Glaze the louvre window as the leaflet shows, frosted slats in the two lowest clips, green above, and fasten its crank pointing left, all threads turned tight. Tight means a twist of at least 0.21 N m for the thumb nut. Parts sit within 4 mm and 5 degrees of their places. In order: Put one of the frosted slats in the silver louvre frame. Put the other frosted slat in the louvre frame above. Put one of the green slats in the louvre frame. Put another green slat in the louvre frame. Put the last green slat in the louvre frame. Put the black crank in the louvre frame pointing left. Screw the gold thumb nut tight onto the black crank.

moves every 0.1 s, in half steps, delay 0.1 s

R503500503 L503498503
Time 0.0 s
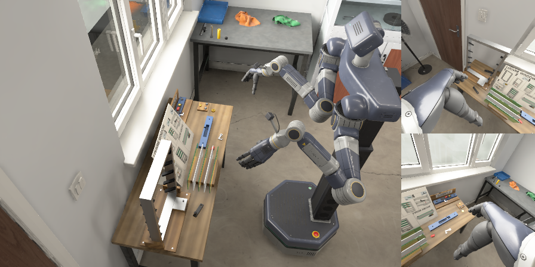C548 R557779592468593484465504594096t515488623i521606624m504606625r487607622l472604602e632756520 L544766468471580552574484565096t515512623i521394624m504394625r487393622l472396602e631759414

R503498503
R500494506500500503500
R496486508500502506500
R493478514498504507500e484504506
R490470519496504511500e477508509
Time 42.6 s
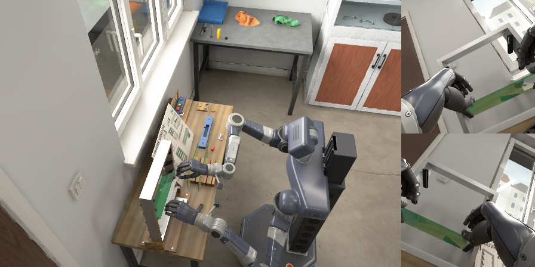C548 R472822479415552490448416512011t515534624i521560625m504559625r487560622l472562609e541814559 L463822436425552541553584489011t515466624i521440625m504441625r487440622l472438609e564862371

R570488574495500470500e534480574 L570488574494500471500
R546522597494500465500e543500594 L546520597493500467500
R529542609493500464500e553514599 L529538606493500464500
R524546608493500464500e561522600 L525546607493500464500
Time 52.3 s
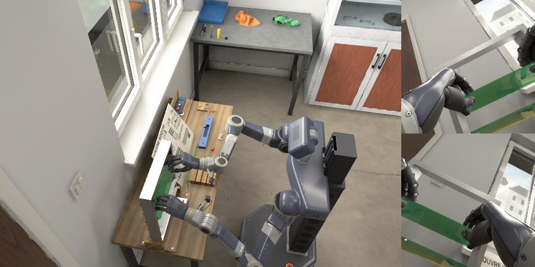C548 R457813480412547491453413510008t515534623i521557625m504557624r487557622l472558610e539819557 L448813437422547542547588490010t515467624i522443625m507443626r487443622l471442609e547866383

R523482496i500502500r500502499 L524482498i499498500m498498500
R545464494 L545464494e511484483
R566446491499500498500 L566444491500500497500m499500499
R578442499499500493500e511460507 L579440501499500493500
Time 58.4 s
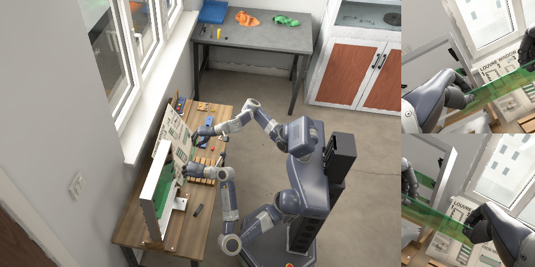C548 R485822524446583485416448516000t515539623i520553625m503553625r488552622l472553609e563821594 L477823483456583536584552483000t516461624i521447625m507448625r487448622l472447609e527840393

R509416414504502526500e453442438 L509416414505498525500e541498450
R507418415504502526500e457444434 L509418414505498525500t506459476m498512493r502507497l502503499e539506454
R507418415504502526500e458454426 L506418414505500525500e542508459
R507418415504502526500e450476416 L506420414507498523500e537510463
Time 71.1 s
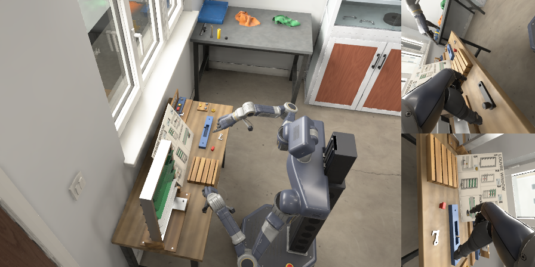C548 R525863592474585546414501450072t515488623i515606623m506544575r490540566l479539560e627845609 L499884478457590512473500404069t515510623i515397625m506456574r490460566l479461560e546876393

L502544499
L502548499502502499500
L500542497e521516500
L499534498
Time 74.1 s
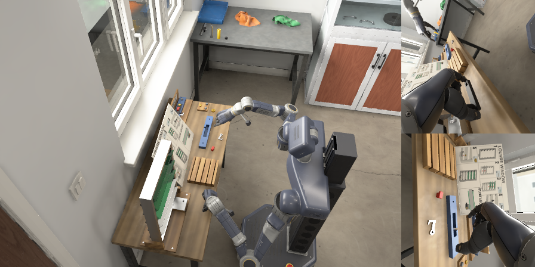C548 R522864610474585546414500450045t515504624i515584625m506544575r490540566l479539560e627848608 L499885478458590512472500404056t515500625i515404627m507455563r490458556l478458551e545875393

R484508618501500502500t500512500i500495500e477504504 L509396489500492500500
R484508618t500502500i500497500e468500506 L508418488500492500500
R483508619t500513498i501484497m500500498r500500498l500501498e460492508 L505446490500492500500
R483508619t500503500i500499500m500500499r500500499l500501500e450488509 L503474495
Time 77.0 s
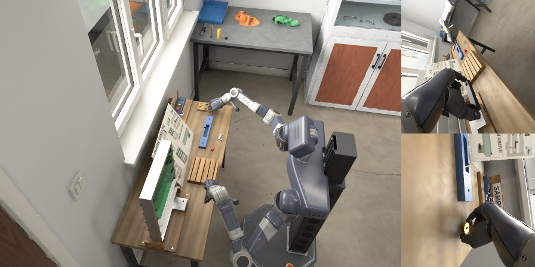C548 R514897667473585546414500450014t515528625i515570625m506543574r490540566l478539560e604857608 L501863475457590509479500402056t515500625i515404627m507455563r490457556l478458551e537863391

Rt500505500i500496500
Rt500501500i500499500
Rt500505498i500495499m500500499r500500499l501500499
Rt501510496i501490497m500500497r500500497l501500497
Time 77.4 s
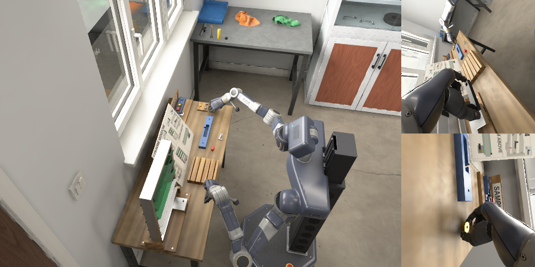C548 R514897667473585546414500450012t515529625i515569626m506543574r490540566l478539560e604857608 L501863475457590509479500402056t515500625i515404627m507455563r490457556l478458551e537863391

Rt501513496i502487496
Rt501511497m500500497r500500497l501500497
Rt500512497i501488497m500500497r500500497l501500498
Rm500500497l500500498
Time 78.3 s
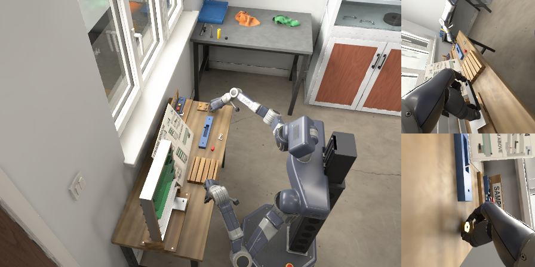C548 R514897667473585546414500450010t515531624i515567625m506544565r490541558l478541553e604857608 L501863475457590509479500402056t515500625i515404627m507455563r490457556l478459551e537863391

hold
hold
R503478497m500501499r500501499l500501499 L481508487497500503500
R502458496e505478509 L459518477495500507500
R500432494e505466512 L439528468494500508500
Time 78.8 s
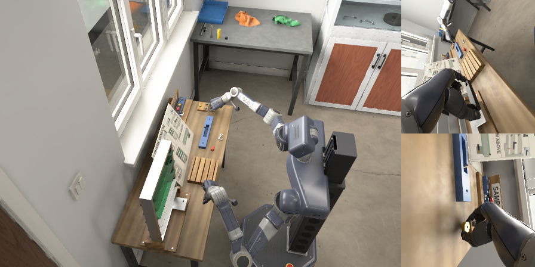C548 R514893667473585546414500450010t515531624i515567625m506544563r490541557l478542551e605855608 L496865473455589508479498402056t515500625i515404627m507455563r490457556l478458551e538864391

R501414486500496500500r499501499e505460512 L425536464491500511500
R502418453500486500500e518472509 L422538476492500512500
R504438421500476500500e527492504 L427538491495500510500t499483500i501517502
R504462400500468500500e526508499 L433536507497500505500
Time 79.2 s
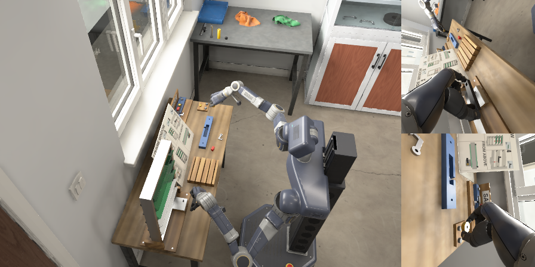C548 R514876657469585543419500441010t515531624i515567625m506545563r490542556l478542551e610849610 L479873468449586503480491403056t514500625i515404627m507455563r490457556l478458551e538865392

R504480390498466501500e526514496 L442534518
R503488385498466501500e522518495 L451530520
R504488384499464498500e512516495 L465522517
R504486384499464498500e505512496 L482510510t502483501
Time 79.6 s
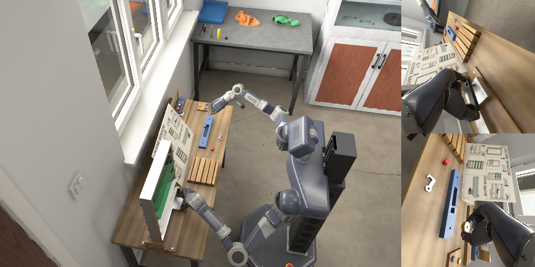C548 R514873632459585534437500422010t515531624i515567625m506545563r490542556l478542551e615853609 L468880473449586502479490403056t513500624i516404627m507455563r490457556l478458551e533865397

R503486385498464501500e500510497
R503488385498464501500e496506498
R503488385499464498500
R503486385499464498500
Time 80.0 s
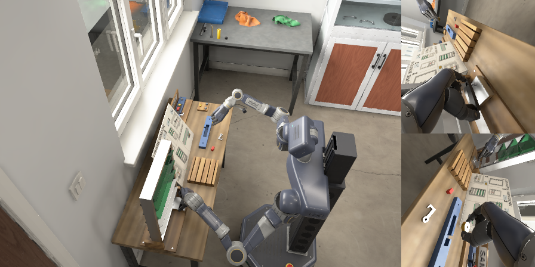C548 R513870606451585521461500408010t515531624i515567625m506545563r490542556l478542551e615854609 L467880473448586502480490403056t514500624i516404627m507455563r490457556l478458551e533865398

R501486387498466501500e476504499
R501486387498466501500e472500500
R502486388500464500500e466500500
R502486388500464500500e457496499
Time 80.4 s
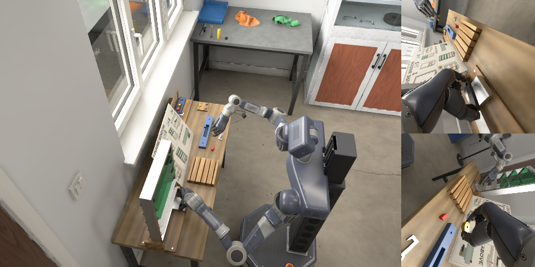C548 R513867581447585507486500401010t515531624i515567625m506545563r490542556l478542551e609855609 L467880473448586502480490403056t514500624i516404627m507455563r490457556l478459551e533865398

R502486388500466500500e451496497
R501488387499466498500e444494495
R501486387497464500500e440490494
R502486388498464501500e434488490
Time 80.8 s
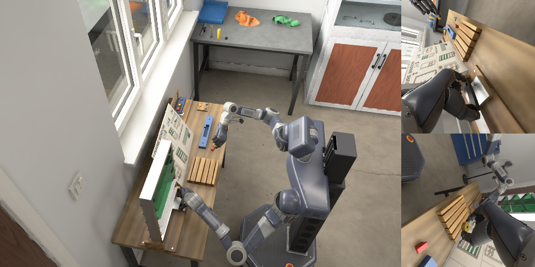C548 R513865555448585493513500401010t515531624i515567625m506545563r490542556l478542551e597853608 L467880473448586502480490403056t514500624i516404627m507455563r490457556l478458551e533865398

R502488394500468500500e430488486 Lt503483501i500517502
R502490412500474500500e439490484
R502492438498480501500e456492485
R501494467498490501500e477498491
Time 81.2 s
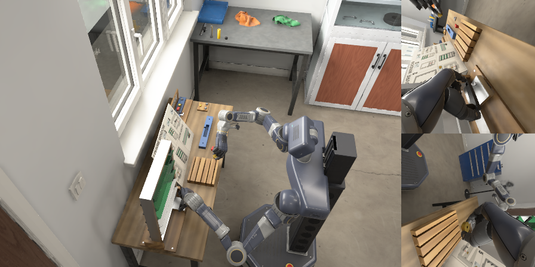C548 R513863535450585482534500406010t515531624i515567625m506545563r490542556l478542551e584850605 L467880473448586502480490403056t516501625i515405627m507455563r490457556l478458551e533865398

Lt499483501
hold
hold
hold
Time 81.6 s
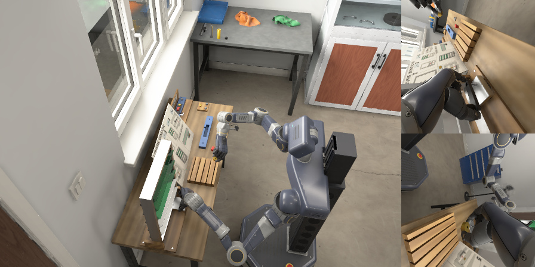C548 R513862534450585481534500406010t515531624i515567625m506545563r490542556l478542551e583850604 L467880473448586502480490403056t515501625i515405627m507455563r490457556l478458551e533865398

hold
R501500502
hold
R503500500
Rt499511497i502487497r500501500
hold
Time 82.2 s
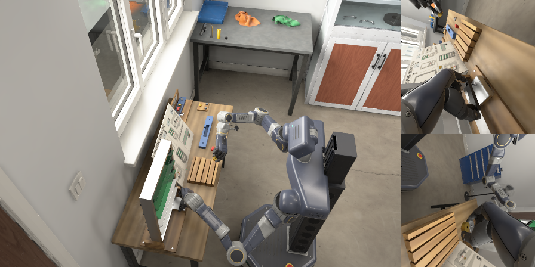C548 R513863535450585481534500406010t515531624i515567625m506545563r490542556l478542551e584851605 L467880473448586502480490403056t515501625i515405627m507455563r490457556l478458551e533865398

L501500502498500501500
L501504502500498503500
L503506503501498504500
L504510502501498504500
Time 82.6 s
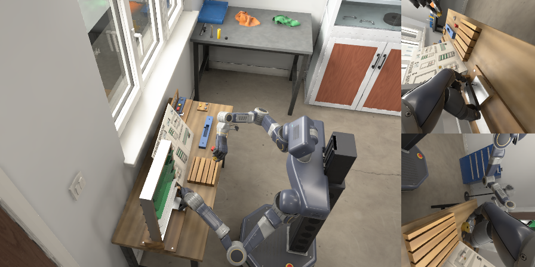C548 R513863535450585481534500406010t514531624i515567625m506545563r490543556l478542551e584851605 L467881473447585502481490402056t515501625i515405627m507455563r490457556l478458551e534866398

L503510500
L497506497
Rt502511497 L496506495
L502506499
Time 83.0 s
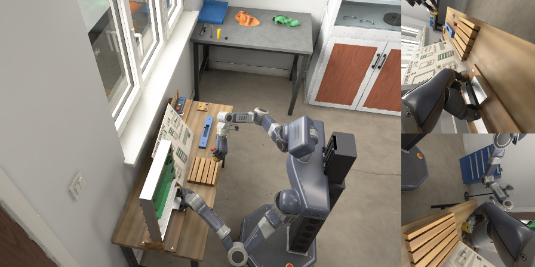C548 R513863535450585481534500406010t514531624i515567625m506545563r490543556l478542551e584851605 L466883473446584501481490402056t515501625i515405627m507455563r490457556l478459551e535867398

L506506500
L507506502
L504508502
L501510502
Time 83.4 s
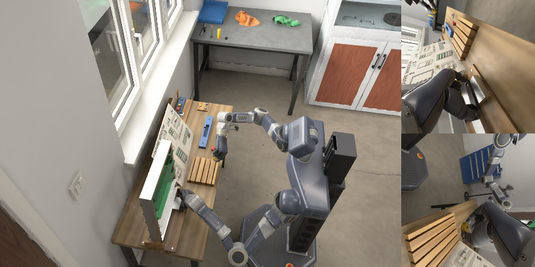C548 R513863535450585481534500406010t515531624i515567625m506545563r490543556l478542551e584851605 L467885474446584502481490402056t515501625i515405627m507455563r490457556l478458551e536868398

L499506498
L497502497
L496502495
L496502495502500499500
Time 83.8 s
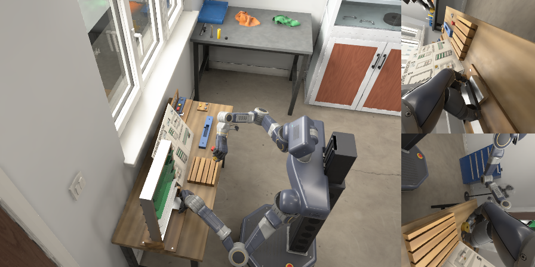C548 R513863535450585481534500406010t515531624i515567625m506545563r490543556l478542551e584851605 L466886473446584502481490402056t515501625i515405627m507455563r490457556l478458551e536869398

L496502495506498492500
L498504494509498489500
L499506496509500489500
L502510499509500489500
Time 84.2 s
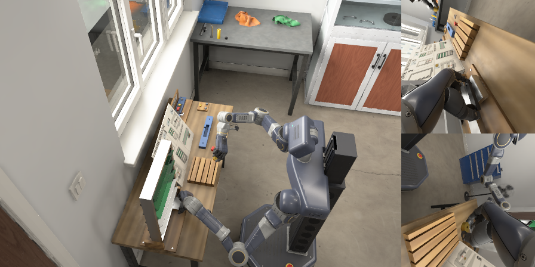C548 R513863535450585481534500406010t515531624i515567625m506545563r490543556l478542551e584851605 L466887473451587506481496402056t515500625i515404627m507455563r490457556l478459551e536870399

L503508500506498492500e499500498
hold
hold
hold
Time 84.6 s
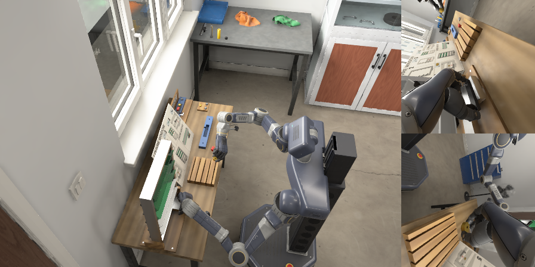C548 R513863534450585481534500406010t515531624i515567625m506545563r490543556l478542551e584851605 L466889473455589509482500402056t515501625i515404627m507455563r490457556l478459551e536870398

hold
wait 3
L503500500
hold
hold
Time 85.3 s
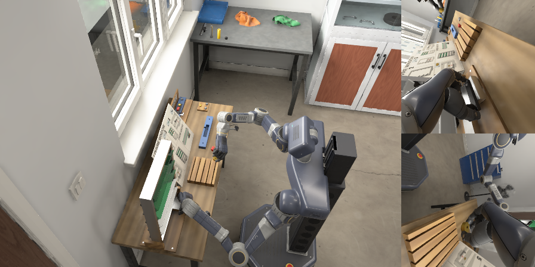C548 R513863534450585481534500406010t515531624i515567625m506545563r490543556l478542551e584851605 L466889473455589509482500402056t515501625i515404627m507455563r490457556l478458551e536870398

Lt501487501i501512502
Lt500496501i500504501
Lt500501500i500499500
L502498499t500502500i500498500
Lt500503500i500497499
Lt500504500i500497499
Lt500508498i500494498m500501505r500501502l500501501
Li500491497m500501506r500502506l500502505
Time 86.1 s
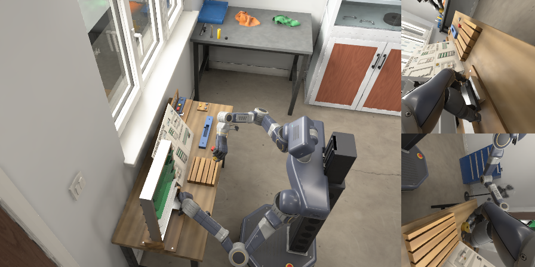C548 R513863535450585481534500406010t515531624i515567625m506545563r490543556l478542551e584851605 L466889473455589509482500402063t515506624i515402626m507455563r490457556l478459551e536870398

Li500491497m500500506r500501504l500501504
Li500494498m500500506r500501503l500501503
Lm500501505r500500502l501500502
hold
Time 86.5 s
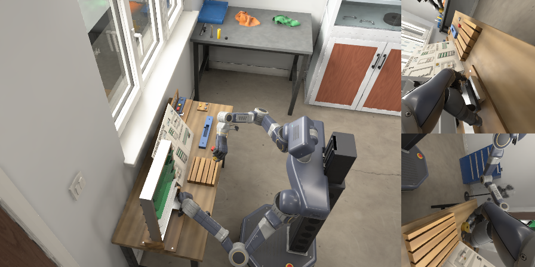C548 R513863535450585481534500406010t515531624i515567625m506545563r490543556l478542551e584851605 L466889473455589509482500402071t515512623i515397624m507456571r490459561l478460556e536870398

Lm499500502r500500502l501500502
Lr500500502l500500502
Lr500500502
Lr500500502l500500502
hold
Lr500501501
hold
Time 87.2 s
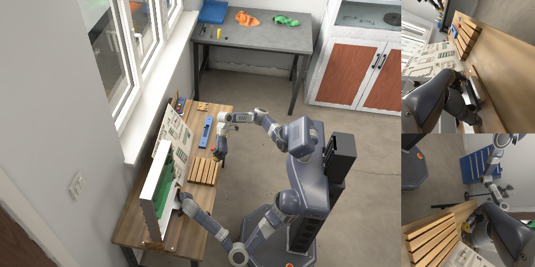C548 R513863535450585481534500406010t515531624i515567625m506545563r490543556l478542551e584851605 L466889473455589509482500402071t515512623i515396624m506456574r490460566l479461560e536870398

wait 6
L501496502
L503494500
L509480498
R499500496 L517464496
R488502473503498500500 L533448493
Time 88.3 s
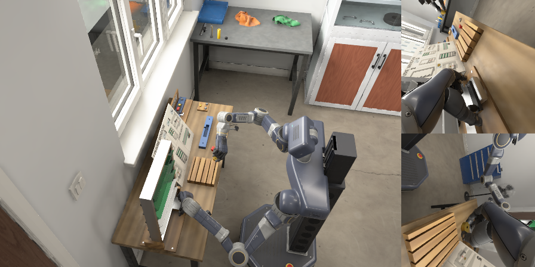C548 R512863534450585481534500406010t515531624i515567625m506545563r490543556l478542551e583851604 L468885473455589509482500402071t515512623i515396624m506456574r490460566l479461560e536869397

R473508444504498502500 L551440486500498500500
R459512417507500502500e432480469 L561450467502482499500
R450514401507502502500e419472456 L560466450500464497500
R448516395508500504500e414474445 L539486438500450497500
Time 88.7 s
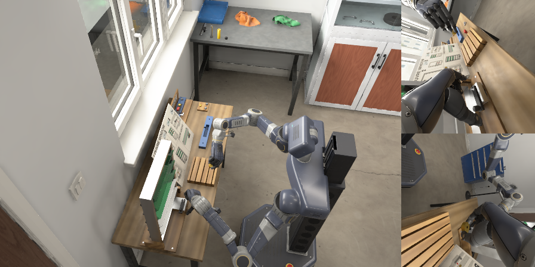C548 R503865518450585485535504406010t515531624i515567625m506545563r490543556l478542551e569846598 L480874466455589502496501400071t515512623i515396624m506456574r490460566l479461560e542868390

R445516395507500505500e415476433 L515502435502442496500
R445516395507500505500e420478424 L504508434500438494500
R445516397507500505500e427482417 L503506432500436494500
R442520407507500505500e437484417 L504506431502436496500
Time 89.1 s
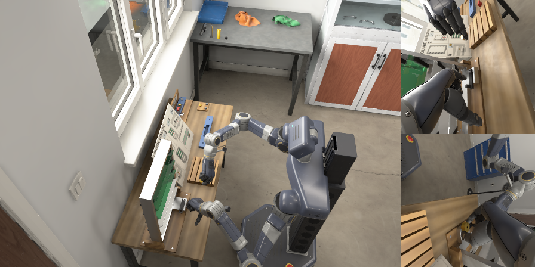C548 R490870495448585490535511407010t515531624i515567625m506545563r490543556l478542551e551841581 L482875450461591483542501409071t515512623i515396624m506456574r490460566l479461560e550872385

R437524422505500503500e449490418 L504506434500440497500
R432530445503500503500 L502504446499450498500
R432534466 L502502462499464498500
R439532484 L503502482499480498500
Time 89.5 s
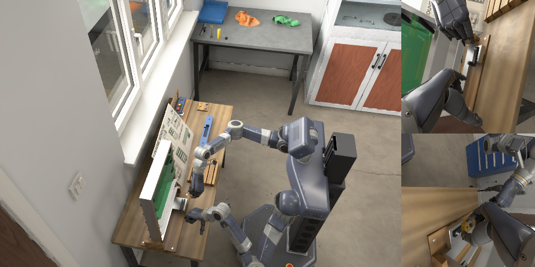C548 R475877482447584493535514407010t515531624i515567625m506545563r490543556l478542551e541841564 L482877437472591471573500431071t515512623i515396624m506456574r490460566l479461560e553873384

R451526494 L503500497500494500500
R473514499
hold
hold
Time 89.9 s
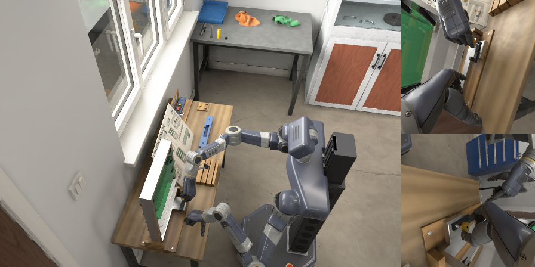C548 R468880481447584492535514407010t515531624i515567625m506545563r490543556l478542551e539843559 L482877436473591470575500433071t515512623i515396624m506456574r490460566l479461560e553874384

hold
hold
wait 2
R501506502
R500512503501500502500
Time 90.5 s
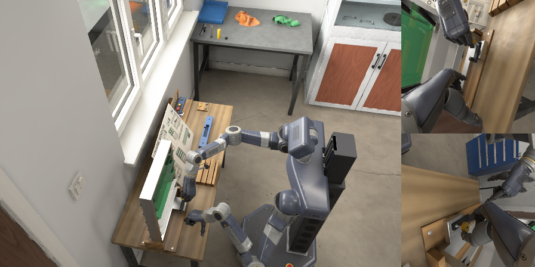C548 R468880481446584492535514407010t515531624i515567625m506545563r490543556l478542551e539843559 L483877436473591470574500433071t515512623i515396624m506456574r490460566l479461560e553874384

R500512503
R501508502
R503506503
R501502504
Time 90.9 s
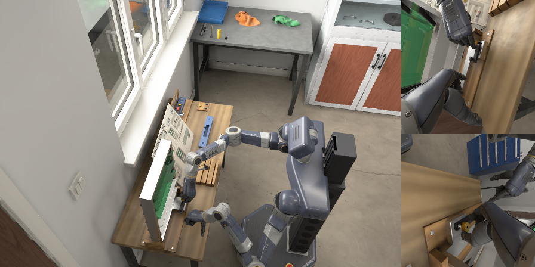C548 R468883481446584493535515407010t515531624i515567625m506545563r490543556l478542551e540844559 L482877436473591470574500433071t515512623i515396624m506456574r490460566l479461560e553874384

R500500506496500498500
R501500507492500496500
R501500507485500494500e506514508
R500500506479500494500
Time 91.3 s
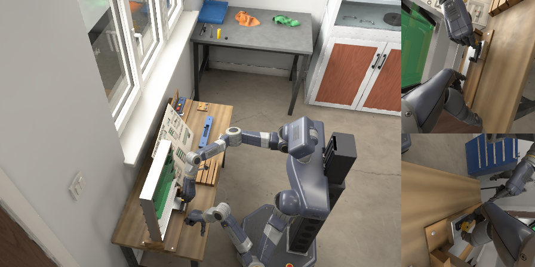C548 R468884481448584489535510407010t515531624i515567625m506545563r490543556l478542551e540846560 L483877436473591470574500433071t515512623i515396624m506456574r490460566l479461560e553874384

R501500504485502494500
hold
hold
hold
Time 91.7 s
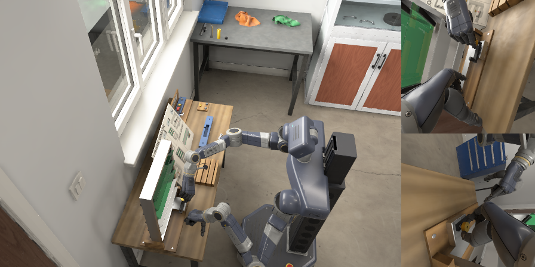C548 R468884482450585482534500406010t515531624i515567625m506545563r490543556l478542551e541849561 L482877436473591470574500433071t515512623i515396624m506456574r490460566l479461560e554874384

hold
hold
R501500502t500516495i503481494
R503504500500502500500t501519494i504479493
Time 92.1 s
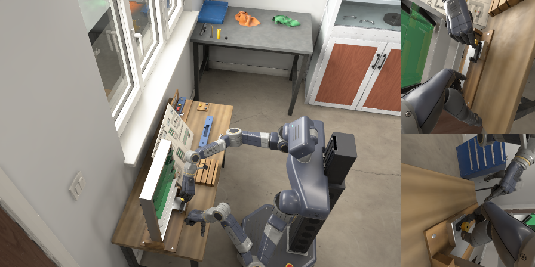C548 R468884482450585482534500406010t515531624i515567625m506545563r490543556l478542551e541849560 L483877436473591470574500433071t515512623i515396624m506456574r490460566l479461560e554874384

R503504500500522500500t501520493i504478492
R504502499500546500500e506488529
R504500499501558502500
R504500499501562502500i502479493e499480511
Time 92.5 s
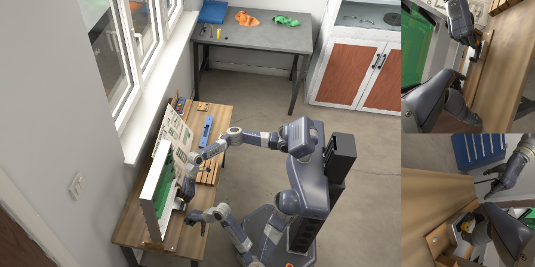C548 R468885481448585494512501401010t514531624i517566625m506545563r490543556l478542551e542846565 L483877436473591470574500433071t515512623i515396624m506456574r490460566l479461560e553874384

R505500496500566500500t502514496i501485496e498510488
R503500495500572500500t500504499i500495499e496536464
R503498495498572501500t500499500i501501500e493540448
R506498495501530507500t500498500i501502500
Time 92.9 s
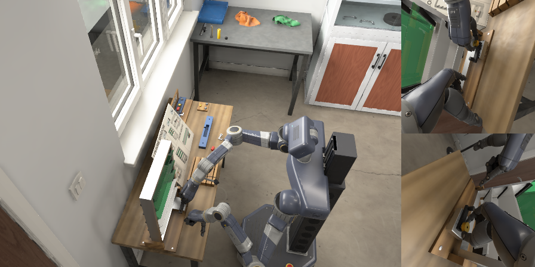C548 R468885481452585521462501408011t514530624i516567625m506545563r490543556l478542551e542851559 L483877436473591470574500433071t515512623i515396624m506456574r490460566l479461560e554874384

R512498498503476510500t501498500i501502500
R521498503504442507500
R529498510503432503500i500499500
R519498523500436500500t500497500m500499502r500499502l500499501
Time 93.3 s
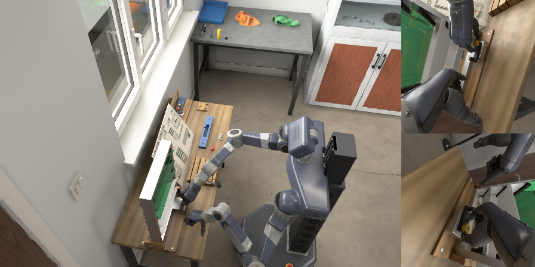C548 R471885481444582511481501402014t514528624i517569625m506545563r490543556l478542551e545853566 L483877436473591470574500433071t515512623i515396624m506456574r490460566l479461560e554874384

R502498533499444498500t500497500i499499500m500499506r500497503l501498503
R470498520497464500500i499501500r500498506l501498506
R443498498i499501500m500500506r500500504
R451500476m500500505r500500504
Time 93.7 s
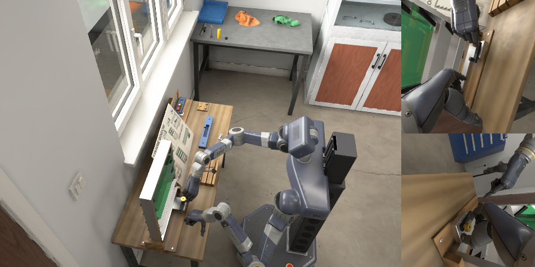C548 R469885483444582491516500401019t514525624i516573626m506543569r490540561l479540555e544855564 L483877436473591470575500433071t515512623i515396624m506456574r490460566l479461560e554874384

R488500461i499494499m500500503l500500502e483484467
R536498472i500498500m500500502r500500502
R565496500t501499500r500500502
R550498528500500500500t503502500m500500501r500500502l501500501 L504496502
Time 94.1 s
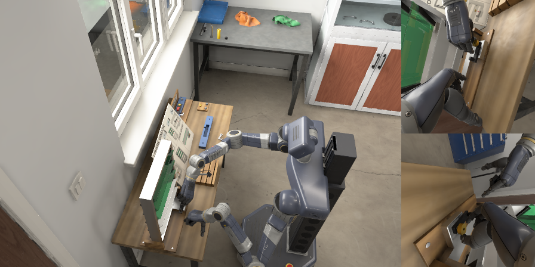C548 R468885479443582492515500401022t511520625i515569625m506543573r490541564l478540558e544854564 L482877436473591470574500433071t515512623i515396624m506456574r490460566l479461560e553874384

R515498542t504506499i499500500
R468500530m500500501
R440500501t500501500
R451500476
